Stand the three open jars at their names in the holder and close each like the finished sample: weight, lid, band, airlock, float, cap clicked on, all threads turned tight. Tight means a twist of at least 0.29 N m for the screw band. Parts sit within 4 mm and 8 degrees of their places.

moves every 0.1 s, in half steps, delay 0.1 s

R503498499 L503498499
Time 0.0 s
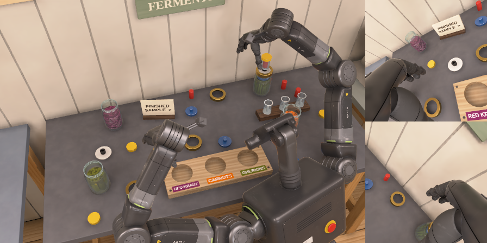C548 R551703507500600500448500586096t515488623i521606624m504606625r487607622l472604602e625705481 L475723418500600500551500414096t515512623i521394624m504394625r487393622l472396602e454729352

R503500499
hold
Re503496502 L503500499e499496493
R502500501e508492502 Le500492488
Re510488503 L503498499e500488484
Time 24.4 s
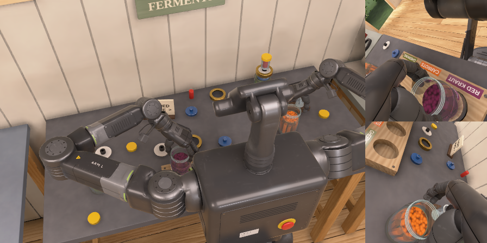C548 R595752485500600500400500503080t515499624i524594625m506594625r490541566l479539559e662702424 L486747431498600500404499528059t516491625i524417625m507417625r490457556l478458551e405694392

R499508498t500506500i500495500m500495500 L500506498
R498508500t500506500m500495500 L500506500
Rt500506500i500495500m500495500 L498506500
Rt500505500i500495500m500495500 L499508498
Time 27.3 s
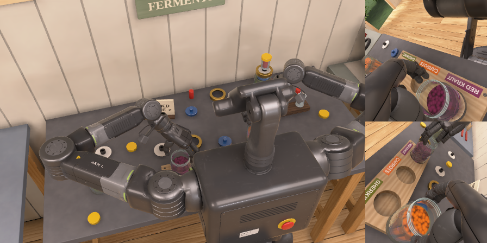C548 R556740461501600500403501476059t515511624i524585625m506584625r490543556l478542551e649706440 L486747431498600500404499528078t515500625i524407625m506408625r490459563l478461556e405694392

R396488436500478502500 L424448490500494500500t500501500r500500502l500500503
R392490435500480500500 L402464489500492498500i500499500
R394496435500480500500 L390480486499490498500r500501501
R400502439500482500500 L390488488498488500500r500501501l501500501
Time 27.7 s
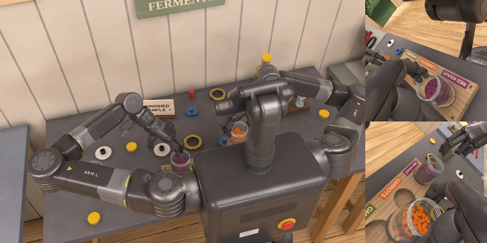C548 R535739449501600500407501462059t515511624i524585625m506584625r490543556l478542551e633710453 L470738429499600501403499524080t515501625i524406625m506406625r490459565l478461559e401691380

R414510446500484502500 L390494488500488502500
R434516457500490502500 L392494488500490500500
R459522472500492502500 L392496486500490500500
R479520485e478510505 L392498488500488502500
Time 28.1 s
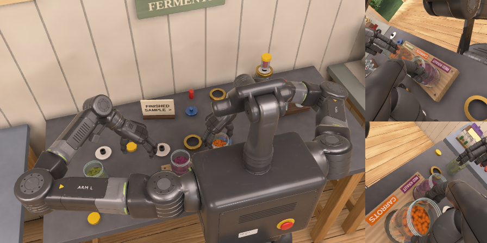C548 R519742440501600500411501454059t515511624i524585625m506584625r490543556l478542551e614714461 L448737427501600500401500516080t515501625i524406625m506406625r490460566l479461560e399692365

R493512494e494502501 L392502488500488502500
R500500498 L392506488500490502500
L392512488500490500500
L398518490500490500500
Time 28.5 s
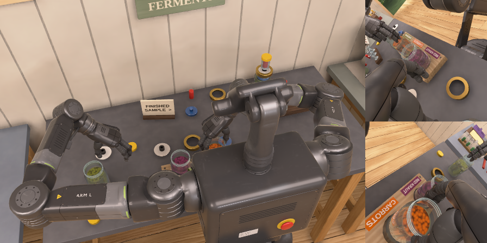C548 R517745439500600500412500452059t515511624i524585625m506584625r490543556l478542551e612715461 L427738425500600500400500509080t515501625i524406625m507406625r490460566l479461560e399692356

L414522490500492502500
L434526492500494502500
L458528496500496502500
L478526497
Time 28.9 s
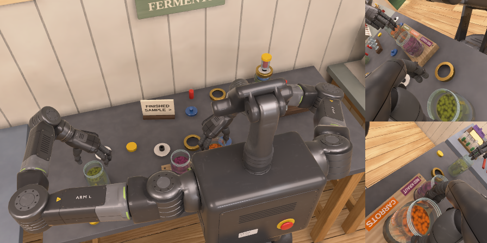C548 R517745439500600500412500452059t515511624i524585625m506584625r490543556l478542551e612715461 L410743423501600500400501504080t515501625i524406625m506406625r490460566l479461560e399692353

R502494499t504533493i497482498 L492514498
hold
hold
hold
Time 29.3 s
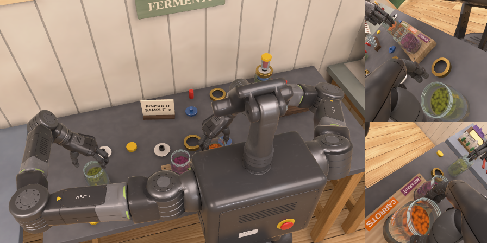C548 R517745439500600500412500452059t517511625i523585625m506584625r490543556l478542551e612715461 L408746423501600500400501503080t515501625i524406625m507406625r490460566l479461560e399693353

hold
Rt501533493i499482498m501484496
L504496499
L506496499
R504494499
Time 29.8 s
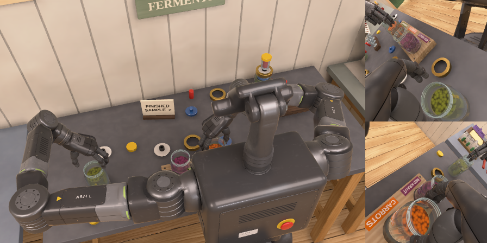C548 R517745438500600500412500452059t517511625i524585625m506584625r490543556l478542551e612715461 L408745423500600500400500503080t515501625i524406625m506406625r490460566l479461560e399693353

hold
L502498500
hold
Rt500533493 L502500499
L502504499
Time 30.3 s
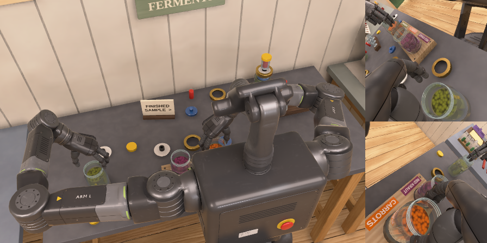C548 R518744439500600500412500452059t517511625i524585625m506584625r490543556l478542551e612715461 L409745423500600500400500503080t515501625i524406625m506406625r490460566l479461560e399693354

L502508499
L502508499
L502508499
L502508499
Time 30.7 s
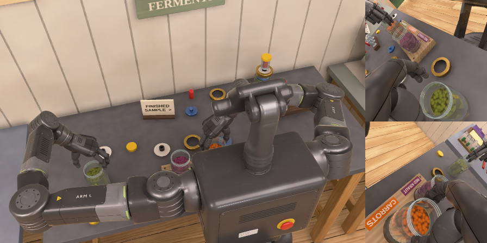C548 R518745439500600500412500452059t515511624i524585625m506584625r490543556l478542551e612715461 L409747423500600500400500503080t515501625i524406625m507406625r490460566l479461560e399693354

R502496500 L502510499
R501498502500500498500 L502510499
R501502502 L502510499
R502504500 L502510499
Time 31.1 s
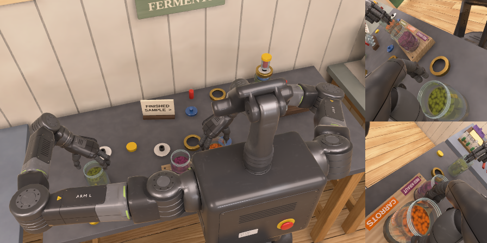C548 R518745439501600500412501452059t515511624i524585625m506584625r490543556l478542551e612715461 L409749423500600500400500503080t515501625i524406625m507406625r490460566l479461560e399693354

R502506500 L502510499
R502506500 L502508499
R502506500 L502508500
R502506499 L502508500
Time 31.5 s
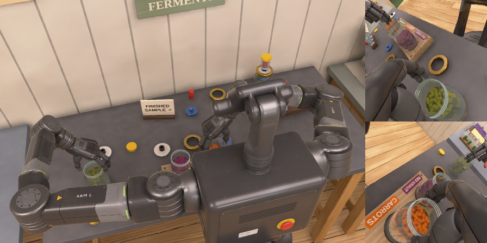C548 R518747439501600500412501452059t515511624i524585625m506584625r490543556l478542551e612716461 L409752423500600500400500503080t515501625i524406625m507406625r490460566l479461560e399694354

R502506499t503533493 L502510499t500497500i500504500m500504500
R502506499 L502510499t500496500i500505500m500505500
R502506499 L502508499i500505500m500505500
R502506499 Lt500497500i500505500m500505500
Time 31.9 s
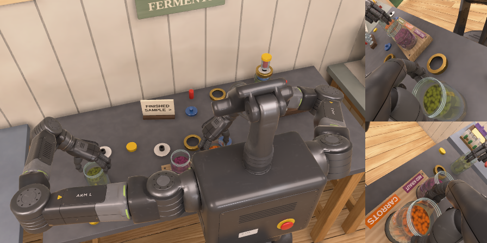C548 R518749439501600500412501452059t515511625i524585625m506584625r490543556l478542551e612717461 L409754423500600500400500503075t515499625i524409625m506409625r490460566l479461560e399694354

R502504499 Lt500497500i500505500m500505500
R502504499 Lt500497500i500505500m500505500
R502506499 Lt500497500i500505500m500505500
R502506499 Lt500496500i500499500m500501500
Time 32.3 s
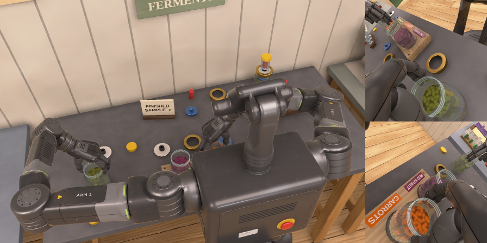C548 R518751439501600500412501452059t515511625i524585625m506584625r490543556l478542551e612718460 L409755423500600500400500503066t515495625i524414625m506415625r490460566l479461560e399694354

R502504499 Li500499500m500499500
Lt500499500i500501500m500501500
Lt500488500i499509500m500509499r500500498l500500498
Lt501476497i499515499m500515497r500500497
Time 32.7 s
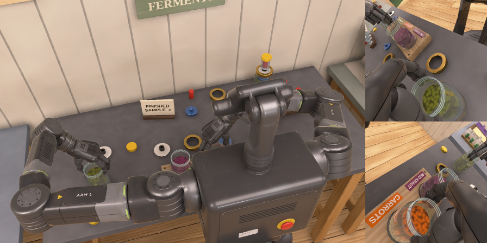C548 R518753439501600500412501452059t515511625i524585625m506584625r490543556l478542551e613719460 L409755423500600500400500503063t515493625i524414625m506415625r490460566l479461560e399694354

Lt502469495i499517498m499517496l501500497
R502502500t503530494i498484498m500486497 Lr500500497
Rt501514499i499493500m500493499 L505484503500498500500t502468494i499518498m499518496r500500497l501500497
R502500500t499500500i500501500m500501500 L510466511m500518496
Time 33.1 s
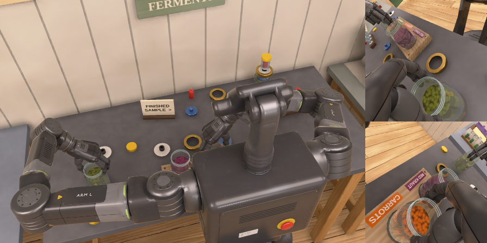C548 R518753439501600500412501452059t516510624i524584625m506584625r490543556l478542551e613719460 L409755423500600500400500503059t516491625i524417625m506417625r490460562l479461557e399694354

Rt500499500 L525454535502494500500t501468494r500500497l500500498
Rt500499500i500502500m500502500 L541452559502490500500i498517498l500500498e497494536
Rt500499500i500502500m500502500 L559460578500486500500r500500497l500500498e499492557
Rt500497500i500504500m500504500 L570466587500484500500e501492564
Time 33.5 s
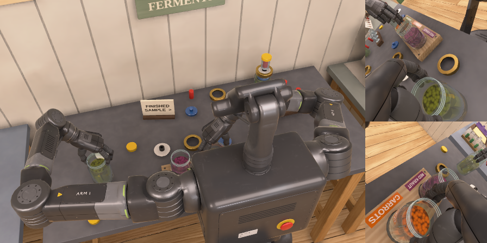C548 R518753439501600500412501452064t516507625i524587625m506586625r490543556l478542551e613719460 L414748431500600500400500498059t516491625i524418625m506418625r491460559l479461554e399694357

Rt499491499i500509500m500509500r500500503l501498502 L574474588500482500500r499499498l500499498
Rt499493500m500507500r500499504l500499502 L576478586500480500500
R503482497i499503500m500503500r500498507l501498506 L581478583502480500500
R503460497t500500501i499498500r500499504l500499504 L586480578502478500500t502467494r500499499l500499499
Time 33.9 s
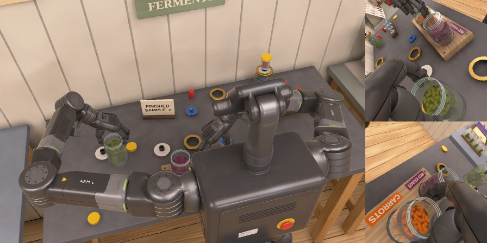C548 R518753439501600500412501452078t515501624i525594625m506593625r490542558l478540553e613719460 L426744446500600499401500487059t515491625i524418625m506418625r490459557l479460552e400693371

R519442498500496500500t500501500r500501503 L591482573502478500500e514492563
R541438502500490500500r500500502l500500502 L595482568502478500500e516490561
R575454504500484500500 L598482563502478500500r500498499l500499500e518490560
R601476506500480500500r500500502l501500502 L603482560502478500500e521492559
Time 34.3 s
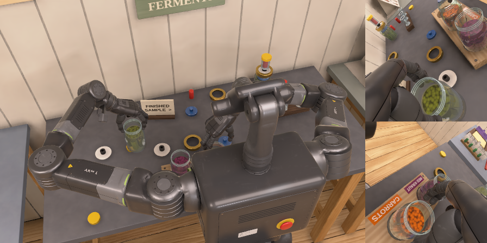C548 R522743440501600500414501449077t515501624i524593625m506593625r490541564l478539557e614715461 L445742462500600499404500472059t515491625i524418625m506418625r490459556l478459551e402692383

R616500505498478500500r500500502 L605484550502476500500e522490555
R620510506498474501500l501500501 L611486541502476499500e525486558
R620516506500472500500r500499501 L614486530502476499500e526484554
R617522508500472500500 L615488519500476500500e529480552
